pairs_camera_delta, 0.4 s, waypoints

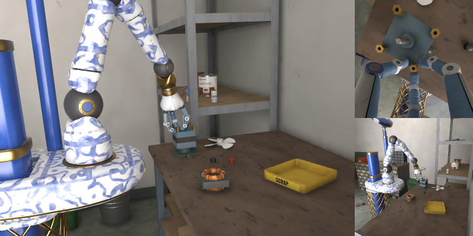R 0 37 1241, 20 87 44, 26 39 -88, 22, tips 0 -20 147, 16 9 147, -16 10 147. Base. Camera 420, -5 -98 -21

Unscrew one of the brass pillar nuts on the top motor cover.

position x=+0 y=+0 z=+0 rotation rx=-0.5 ry=-2.5 rz=-1.4 grip=-22 thumb thumb_x=+0 thumb_y=+8 thumb_z=+0 index index_x=-8 index_y=-5 index_z=+0 middle middle_x=+7 middle_y=-5 middle_z=+0 | base forward=+0 left=+0 turn_left=+0.0
